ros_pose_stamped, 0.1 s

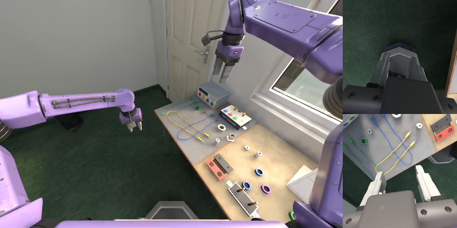R 580 -204 1147, 0 0 -100, -99 -14 0, 59. L 496 195 886, 1 0 -100, 21 -98 0, 38. Base. Head 0 47. Camera 128 2 1391, 68 0 -73, 0 -100 0
right_pose: {position: {x: 0.5796, y: -0.2041, z: 1.1467}, orientation: {x: 0.756, y: -0.655, z: 0.000, w: 0.003}}
right_gripper: {position: 0.0590}
left_pose: {position: {x: 0.4957, y: 0.1946, z: 0.8861}, orientation: {x: 0.994, y: 0.106, z: 0.004, w: 0.001}}
left_gripper: {position: 0.0381}
base: {forward: 0.0000, left: 0.0000, turn_left: 0.000}
head: {pan: 0.001, tilt: 0.821}

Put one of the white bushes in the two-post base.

right_pose: {position: {x: 0.5811, y: -0.2068, z: 1.1455}, orientation: {x: 0.755, y: -0.655, z: -0.001, w: 0.002}}
left_pose: {position: {x: 0.4970, y: 0.1925, z: 0.8859}, orientation: {x: 0.994, y: 0.106, z: 0.003, w: 0.000}}
base: {forward: 0.0000, left: 0.0000, turn_left: -0.073}
head: {pan: 0.003, tilt: 0.820}
